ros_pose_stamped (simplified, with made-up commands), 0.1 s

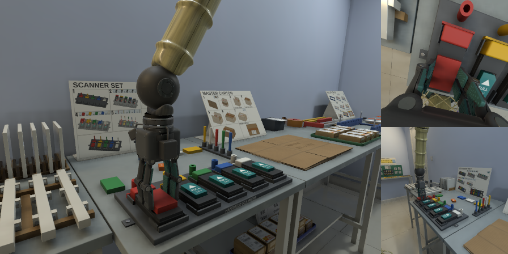R 561 63 58, 0 0 -100, -11 -99 0, 49. Base. Camera 187 332 297, 71 -68 -19, -69 -72 2
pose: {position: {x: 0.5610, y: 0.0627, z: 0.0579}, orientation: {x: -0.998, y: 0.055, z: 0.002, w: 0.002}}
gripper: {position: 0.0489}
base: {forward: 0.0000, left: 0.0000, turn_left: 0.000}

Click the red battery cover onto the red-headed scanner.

pose: {position: {x: 0.5611, y: 0.0616, z: 0.0647}, orientation: {x: -0.998, y: 0.055, z: 0.003, w: 0.001}}
gripper: {position: 0.0391}
base: {forward: 0.0001, left: 0.0000, turn_left: 0.000}
